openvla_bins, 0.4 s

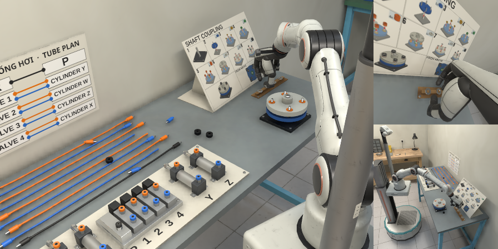R 320 -170 1713, 4 84 55, -28 -51 81, 19, tips 24 38 155, 24 95 157, 9 62 106, -14 57 94, -31 55 85. Base. Camera 880, -4 -83 -56

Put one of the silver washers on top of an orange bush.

128 130 131 128 128 128 35 128 128 128 128 128 128 128 128 128 128 128 128 128 128 128 128 128 128
